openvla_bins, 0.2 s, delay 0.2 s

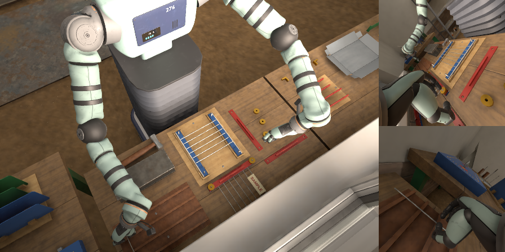R -222 401 898, 9 56 83, -85 47 -22, 5, tips 15 27 90, 15 52 91, 5 37 62. L 321 50 975, 0 43 90, 94 -30 14, 19, tips 14 -17 91, 14 -61 92, 5 -36 62. Base. Camera 1001, 0 -43 -90

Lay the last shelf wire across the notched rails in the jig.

128 130 133 127 129 128 16 128 128 128 128 128 128 128 128 128 128 128 128 128 128 128 60 128 128 128 128 128 128 128 128 128 128 128 128
